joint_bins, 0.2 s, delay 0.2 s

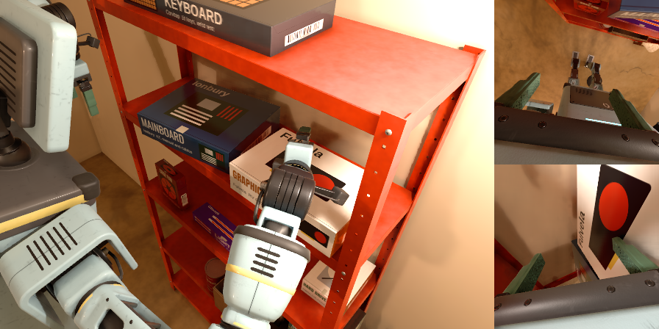R joints 21 95 21 108 -66 49 -99, 477 -413 1338, 80 45 -39, -33 -20 -92, 108. L joints 157 38 -91 113 -38 101 -100, 258 144 1337, 0 0 -100, 0 -100 0, 110. Torso joints 494. Camera -6 -733 1822, 53 53 -66, 70 -71 -1

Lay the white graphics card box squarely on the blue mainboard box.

130 111 145 138 117 150 137 255 128 128 128 128 128 128 128 255 128
